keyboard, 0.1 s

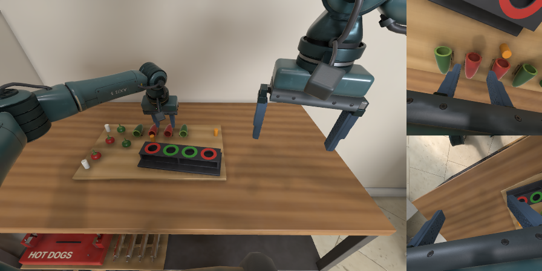R 154 208 244, 0 100 0, -97 0 25, 110. L -140 410 553, 0 97 25, -100 -1 2, 46. Base. Camera 482, 0 65 76, 100 0 0

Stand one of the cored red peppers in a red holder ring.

L> x2
